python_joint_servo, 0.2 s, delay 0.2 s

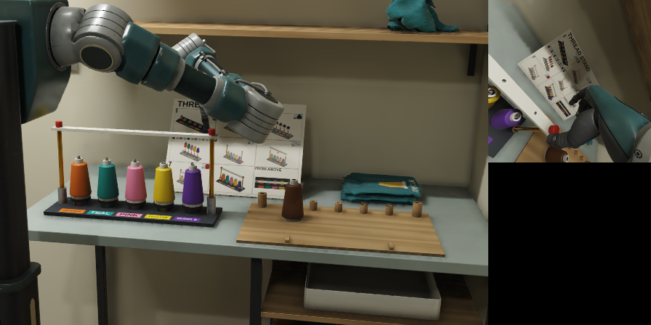R joints 38 54 -34 115 32 -85 25, 557 -279 270, 7 -31 -95, 99 12 3, 51, tips 31 0 124, 15 87 126, 6 43 74, -10 40 66, -22 39 60. Torso joints 832. Base. Camera -1100 -610 602, 96 14 -26, 15 -99 2
arm.servo_j([0.662, 0.939, -0.591, 2.008, 0.564, -1.483, 0.435])
arm.gripper.move(0.051)
arm.move_thumb(0.031, 0.000, 0.124)
arm.move_index(0.015, 0.087, 0.126)
arm.move_middle(0.006, 0.043, 0.074)
arm.move_ring(-0.010, 0.040, 0.066)
arm.move_little(-0.022, 0.039, 0.060)
torso.move(0.832)
base.move(0.000, 0.000, 0.000)

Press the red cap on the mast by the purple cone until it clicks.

arm.servo_j([0.717, 1.006, -0.511, 2.143, 0.684, -1.617, 0.450])
arm.gripper.move(0.072)
arm.move_thumb(0.015, -0.012, 0.123)
arm.move_index(0.015, 0.106, 0.124)
arm.move_little(-0.021, 0.039, 0.060)
